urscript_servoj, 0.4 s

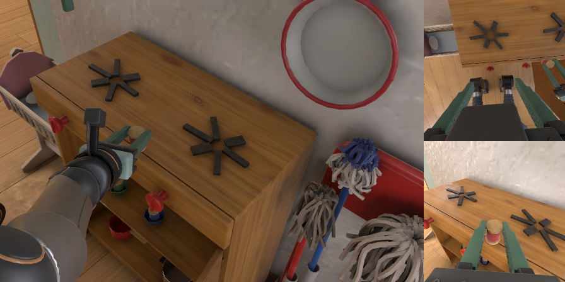R joints 16 96 -65 135 -61 -27 -52, 389 -267 771, 83 41 -38, 45 -89 2, 30. L joints 111 2 -86 76 109 -100 77, 408 -47 955, 0 0 -100, 0 -100 0, 80. Torso joints 196. Camera 58 -686 1283, 57 42 -71, 64 -77 6
servoj([0.2843, 1.6825, -1.1396, 2.3598, -1.0633, -0.4716, -0.9060]) # right
rq_move(158) # right
servoj([1.9364, 0.0307, -1.4962, 1.3236, 1.9093, -1.7372, 1.3376]) # left
rq_move(0) # left
set_torso([0.196])

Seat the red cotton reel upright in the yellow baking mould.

servoj([0.1398, 1.7671, -1.3853, 2.3267, -1.6258, -0.7295, -0.5568]) # right
rq_move(254) # right
servoj([1.9529, 0.0234, -1.4818, 1.2995, 1.9189, -1.7599, 1.3287]) # left
